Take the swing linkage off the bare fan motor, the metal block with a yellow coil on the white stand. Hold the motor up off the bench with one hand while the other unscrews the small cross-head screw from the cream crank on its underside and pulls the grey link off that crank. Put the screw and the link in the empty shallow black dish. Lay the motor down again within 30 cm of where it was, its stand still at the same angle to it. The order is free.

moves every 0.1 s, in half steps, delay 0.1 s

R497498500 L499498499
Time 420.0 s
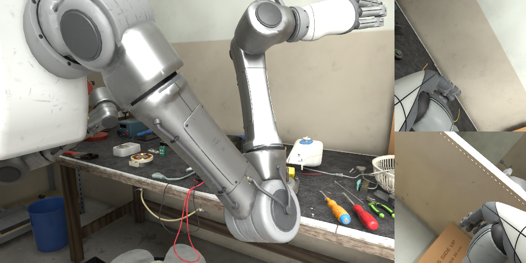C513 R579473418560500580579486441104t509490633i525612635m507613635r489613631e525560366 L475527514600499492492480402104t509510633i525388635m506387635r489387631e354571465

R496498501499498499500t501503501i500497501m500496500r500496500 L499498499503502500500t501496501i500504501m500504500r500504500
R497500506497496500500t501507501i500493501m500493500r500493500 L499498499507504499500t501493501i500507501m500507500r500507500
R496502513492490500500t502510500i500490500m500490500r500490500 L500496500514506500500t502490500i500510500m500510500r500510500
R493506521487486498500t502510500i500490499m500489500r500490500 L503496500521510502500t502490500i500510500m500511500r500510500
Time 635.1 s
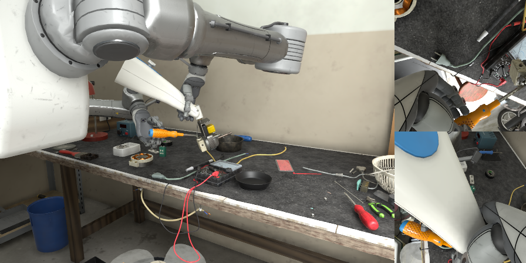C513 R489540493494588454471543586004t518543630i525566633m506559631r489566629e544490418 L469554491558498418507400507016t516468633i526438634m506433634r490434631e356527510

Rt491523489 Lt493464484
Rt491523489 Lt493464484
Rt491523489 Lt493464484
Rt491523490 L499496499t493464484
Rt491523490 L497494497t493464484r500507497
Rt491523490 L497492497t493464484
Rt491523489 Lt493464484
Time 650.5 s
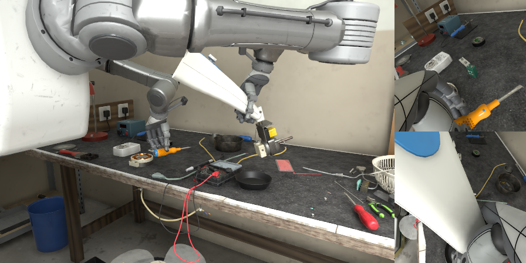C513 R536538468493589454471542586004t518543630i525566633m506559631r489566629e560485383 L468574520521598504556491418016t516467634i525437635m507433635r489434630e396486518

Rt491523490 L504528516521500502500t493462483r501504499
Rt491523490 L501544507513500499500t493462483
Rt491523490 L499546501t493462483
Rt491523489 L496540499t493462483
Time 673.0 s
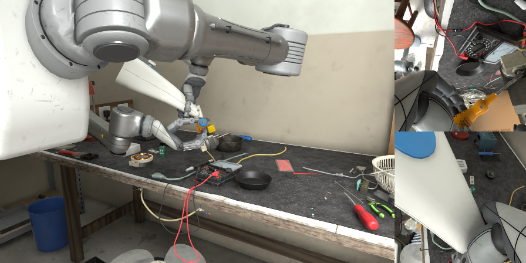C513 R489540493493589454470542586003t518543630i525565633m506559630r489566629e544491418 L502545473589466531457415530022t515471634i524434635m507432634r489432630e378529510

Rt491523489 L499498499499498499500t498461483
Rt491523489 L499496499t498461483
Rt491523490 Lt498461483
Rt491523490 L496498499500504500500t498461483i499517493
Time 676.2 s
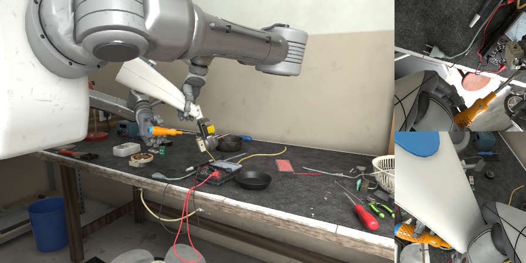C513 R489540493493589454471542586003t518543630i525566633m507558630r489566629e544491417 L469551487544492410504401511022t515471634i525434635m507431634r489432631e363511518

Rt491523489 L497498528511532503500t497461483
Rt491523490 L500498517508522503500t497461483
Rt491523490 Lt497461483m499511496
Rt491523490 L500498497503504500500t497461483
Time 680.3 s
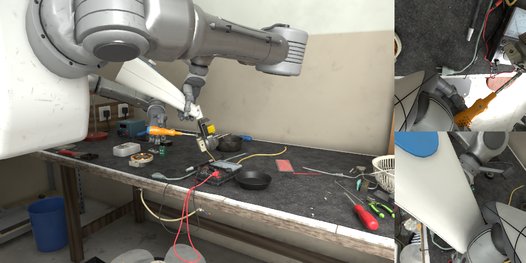C513 R489540493493589454471542586003t518543630i525566633m507559631r489566629e544491417 L467553497512503401509400498022t515470634i525433635m507431635r489432631e382505518

Rt491523490 L502504493t495461483
Rt491523489 Lt495461483
Rt491523489 Lt495461483
Rt491523489 Lt495461483
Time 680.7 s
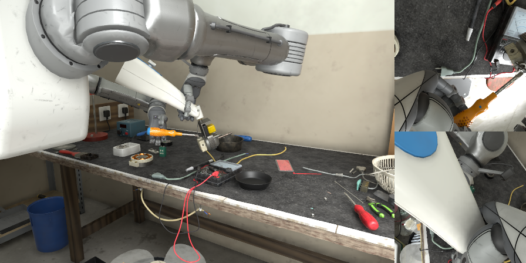C513 R489540493493589454471542586004t518543630i525566633m507559631r489566629e544491417 L468554496512503401508400498022t515471634i525434635m507431635r489432631e382506518

Rt491523489 Lt495461483
Rt491523489 Lt495461483
Rt491523489 L499496499t495461483
Rt491523489 L497494500t495461483
Rt491523489 L497494500t495461483
Rt491523489 L497494500t495461483
Rt491523489 L497494500t495461483
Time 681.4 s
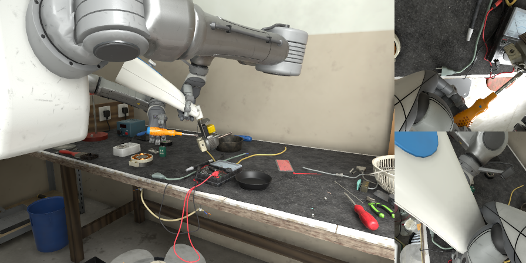C513 R489540493493589454471542586003t518543630i525566633m507559631r489566629e544491417 L468554497512503401508400498022t515471634i525434635m507431635r489432631e382505518

Rt491523489 L497494500t495461483
Rt491523489 Lt495461483r501506498
Rt491523489 L499496499t495461483
Rt491523489 L500498497t495461483
Rt491523489 L501500496t494461483
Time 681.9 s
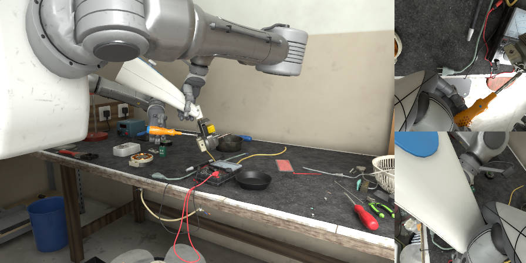C513 R489540493493589454471542586003t518543630i525566633m507559631r489566629e544491417 L467553497512503401509400498022t515470634i525433635m507431635r489432631e382505518

Rt491523489 L500502494t494461483
Rt491523489 L502502493t494461483
Rt491523489 Lt494461483
Rt491523489 L502500493t494461483
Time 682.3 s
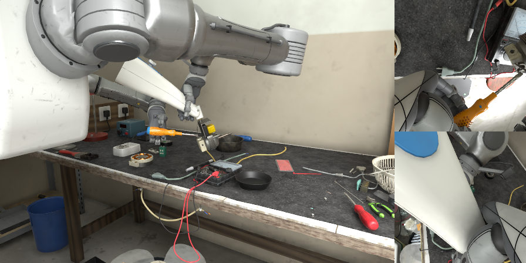C513 R489540493493589454471542586003t518543630i525566633m507559631r489566629e544491417 L468554497512503401509400498022t515471634i525434635m507431635r490432631e382505518

Rt491523489 L500500494t494461483
Rt491523489 Lt494461483
Rt491523489 Lt494461483
Rt491523489 Lt494461483
Rt491523489 Lt494461483
Rt491523489 L497496497t494461483
Rt491523489 L497492497t494461483
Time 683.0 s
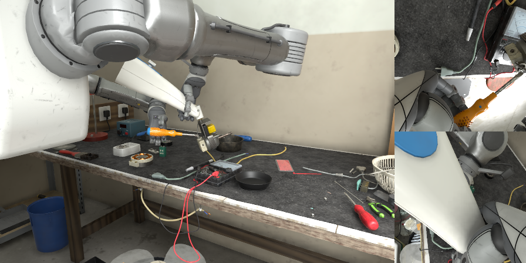C513 R489540493493589454471542586003t518543630i525566633m507559631r489566629e544491417 L468554496512503401508400498022t515471634i525434635m507431635r490432631e382506518

Rt491523489 L497490497t494461483
Rt491523489 L496488496t494461483
Rt491523489 Lt494461483
Rt491523489 L499496496t494462483
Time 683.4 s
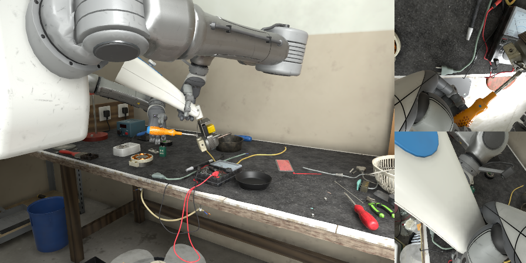C513 R489540493493589454471542586003t518543630i525566633m507559631r489566629e544491417 L467553496512503401509400498022t515470634i525433635m507431635r490432631e382505519

Rt491523489 Lt494462483
Rt491523489 Lt494462483
Rt491523489 Lt494462483
Rt491523489 Lt494462483
Rt491523489 Lt494462483
Rt491523489 L497496497494498500500t494462483
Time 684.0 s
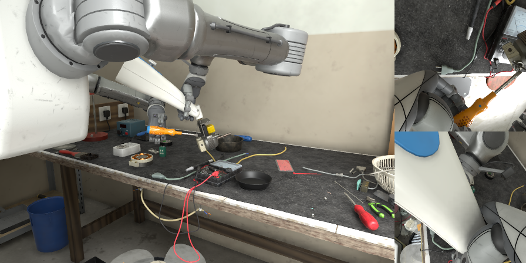C513 R489540493493589454471542586003t518543630i525566633m507559631r489566629e544491417 L467553496512503401509400498022t515470633i525433635m507431635r490432631e382505519

Rt491523489 L496496499486498497500t494462483
Rt491523489 L496498501482498496500t494462483
Rt491523489 L497500500483496497500t494462483
Rt491523489 L499500499489498497500t494462483
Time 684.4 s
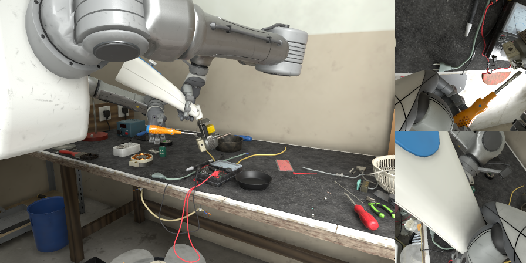C513 R489540493493589454471542586003t518543630i525566633m507559631r489566629e544491417 L467552497514494401507401507022t515470633i525433635m507431635r490432631e382508518

Rt491523490 L500500497t494462483
Rt491523490 Lt494462483
Rt491523489 L499498496t494462483
Rt491523489 L499498496t494462483
Rt491523489 Lt494462483
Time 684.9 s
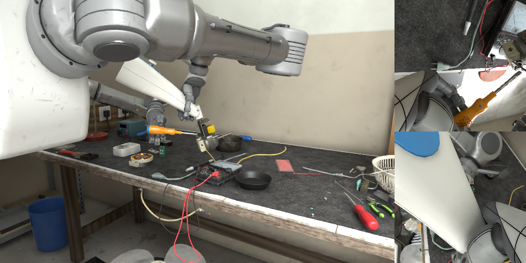C513 R489540493493589454471542586003t518543630i525566633m507559631r489566629e544491417 L467553497514490402506401511022t515470633i525433635m507431635r490432631e382510517

Rt491523490 Lt494462483
Rt491523490 Lt494462483
Rt491523489 L499500499499500501500t494462483
Rt491523489 Lt494462483
Rt491523489 L500500497t494462483
Rt491523490 L500500497t494462483
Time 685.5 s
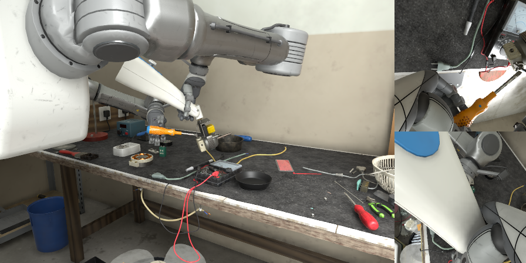C513 R489540493493589454471542586003t518543630i525566633m507559631r489566629e544491417 L467553497514489402507401512022t515470633i525433635m507431635r490432631e382511517

Rt491523490 Lt494462483
Rt491523489 L500500497t494462483r499506498
Rt491523489 L500502497t494462483
Rt491523489 Lt494462483
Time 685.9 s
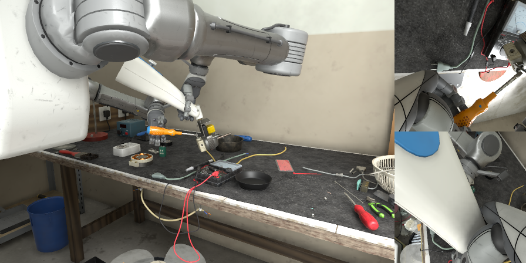C513 R489540493493589454471542586003t518543630i525566633m507559631r489566629e544491417 L467554497514489402506401512022t515470633i525433635m507431635r490432631e383511517

Rt491523490 L500502497501500501500t494462483
Rt491523490 Lt494461483
Rt491523490 Lt494461483
Rt491523489 Lt494461483
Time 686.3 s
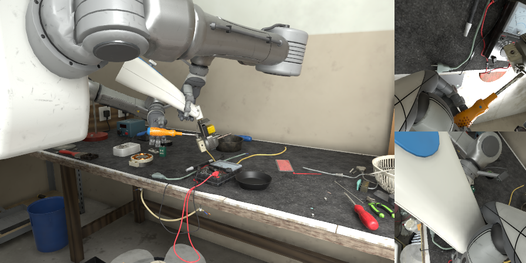C513 R489540493493589454471542586003t518543630i525566633m507559631r489566629e544491417 L468554497514490402506401511022t515471634i525434635m507431635r489431631e383511516

Rt491523489 Lt494461483
Rt491523489 Lt494461483
Rt491523490 L499496496t494461483
Rt491523490 L497494494t494461483
Rt491523490 L496492493t494461483
Rt491523489 Lt494462483
Rt491523489 L497494494t494462483
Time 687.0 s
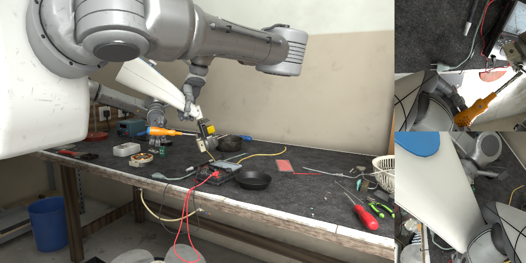C513 R489540493493589454471542586004t518543630i525566633m507559631r489566629e544491417 L467554497514490402506401511022t515471634i525434635m507431635r489432631e383511517

Rt491523489 Lt494462483
Rt491523490 L497498497t494462483
Rt491523490 Lt494462483
Rt491523490 L499502499t494462483
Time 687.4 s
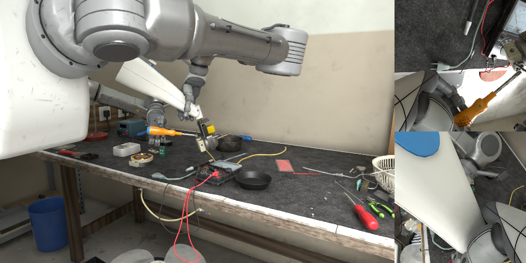C513 R489540493493589454471542586003t518543630i525566633m507559631r489566629e544491417 L467554497514490402507401511022t515470633i525433635m507431635r489432631e382511517

Rt491523489 L501502499t494462483
Rt491523489 Lt494462483
Rt491523489 Lt494462483
Rt491523490 Lt494462483
Rt491523490 L497498497t494462483
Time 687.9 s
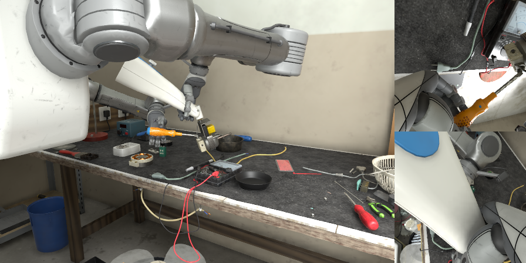C513 R489540493493589454471542586003t518543630i525566633m507559631r489566629e544491417 L468554497514490402507401511022t515471633i525434635m507431635r489432631e383511516

Rt491523490 Lt494462483
Rt491523489 L499500490497494500500t494462483
Rt491523489 L500500480494484500500t494462483
Rt491523490 L499500470490474498500t494462483
Rt491523490 L501500463489468497500t494462483
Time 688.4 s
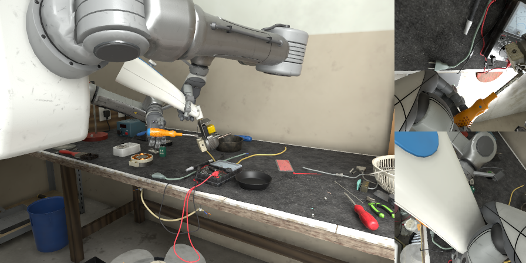C513 R489540493493589454471542586003t518543630i525565633m507559631r489566629e544491417 L468555495521487403505401514022t515471633i525434635m507431635r489432631e380513516

Rt491523490 L502500459487464498500t494462484e435528493
Rt491524489 L506498458486460497500t494461484e434530489
Rt491524489 L509498458486460497500t494461483e437534484
Rt491524489 L512496458484460498500t494461483e441538479
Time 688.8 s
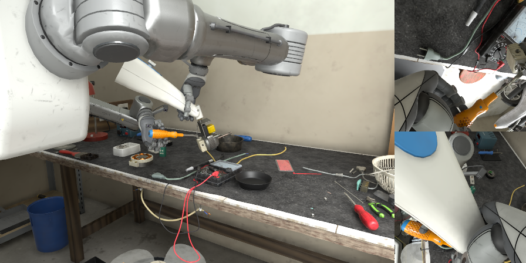C513 R489540493493588454470542586004t518543630i525565633m507559631r489566629e544491418 L470554488545478413498403523022t515471634i525434635m507431634r489432630e365518515

Rt491523489 L516496459484460498500t494461483e449540477
Rt491523489 L519494459485460496500t494461483e452542474
Rt491523489m499497499 L520494461485460496500t494461483e459542473
Rt491523490 L522494462485460496500t494461483e466542471
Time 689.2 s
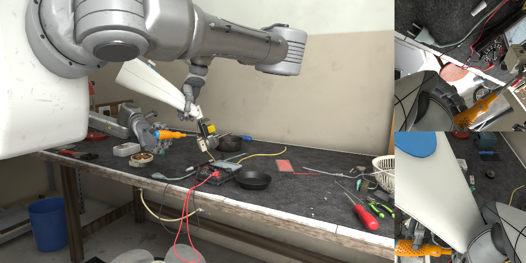C513 R489540493493588454470542585004t518543630i525565633m507559631r489566629e544491418 L475553481566469431487406530022t515471634i525434635m507431634r489432630e354525511

Rt491523490 L525492465486460497500t493461483
Rt491523490 L527490468486460497500t493461483
Rt491524489 L530490471485460496500t493461483
Rt491524489 L531488472485460496500t493461483
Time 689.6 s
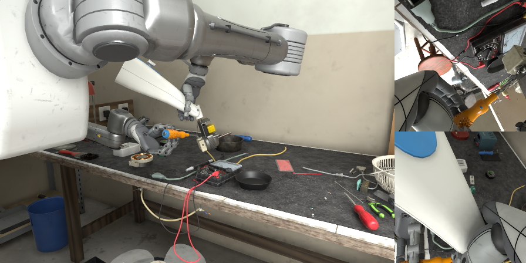C513 R489540493493588454470542586004t518542630i525565633m506559631r489566629e544491418 L480552476581462456476409534022t515471634i525434635m507432634r489432630e347533505

Rt491524489 L533488474485460496500t493461483
Rt491523489 L534488475485460496500t493461483
Rt491524489 L536488479486460497500t493461483
Rt491524489 L537486484486460497500t493461483
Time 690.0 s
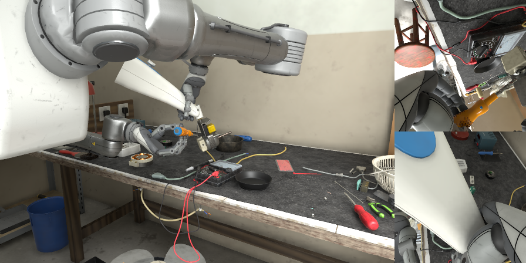C513 R489540493493589454470542586004t518543630i525565633m506559631r489566629e544491418 L488550472588456484463414535022t515471634i525434635m507432634r489432630e348542499

Rt491523489 L540484486486460497500t493461483
Rt491523489 L540484489485460496500t493461483r501505499
Rt491523489 L540484492485460496500t493461483
Rt491523490 L538484496485460496500t493461483e561552454
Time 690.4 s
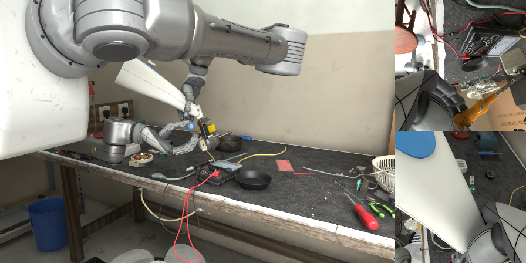C513 R489540493493589454470542586004t518543630i525565633m506559631r489566629e544491418 L496547471588454514452418532022t515471634i525434635m507432634r489432630e357549495

Rt491523490 L537484498487460496500t493461483
Rt491523490 L537486501487462496500t493461483
Rt491523489 L531486503489466497500t493461483
Rt491524489 L527486505489470497500t493461483
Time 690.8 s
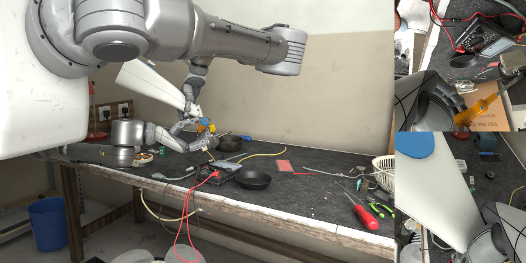C513 R489540493493589454470542586004t518543630i525565633m506559631r489566629e544491418 L503544473579454540443422525022t515471634i525434635m507432634r490432631e369558486

Rt491523489 L515490504493480498500t493461483
Rt491523490 Lt493461483
Rt491523490 L500498500499498499500t493461483
Rt491523490 L499498499t493461483
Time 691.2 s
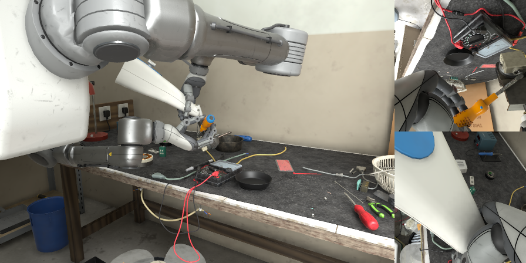C513 R489540493493589454470542586004t518543630i525565633m506559631r489566629e544491418 L506543474574456551440423521022t515471634i525434635m507432634r490432631e377562480

Rt491523489 Lt493461483
Rt491523489 L493498498503506500500t493461483
Rt491523490 L486500497506512500500t493461483
Rt491523490 L482498496506516500500t493461483
